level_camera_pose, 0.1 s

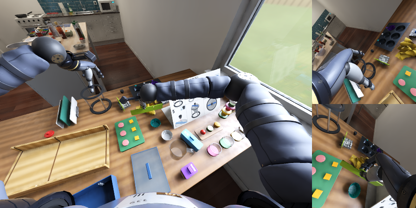R -71 469 391, 0 100 0, -29 0 96, 0, tips 15 41 124, 24 54 125, 6 54 125, -10 43 56, -22 42 51. L -302 324 430, 0 100 0, 0 0 -100, 96, tips 15 12 123, 24 -105 124, 6 -106 125, -10 -40 71, -21 -38 71. Base. Head 0 49. Camera 637, 0 75 66, 100 0 0
R482617348500600500471500596000t500500500i500500500m500500500r500500500l500500500 L425581357500600500500500400096t500500500i500500500m500500500r500500500l500500500 B500500500 E500500

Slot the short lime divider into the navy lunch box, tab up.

Rt502514495i498493497m499493496r500499500 Li499500500r500500495l500500492
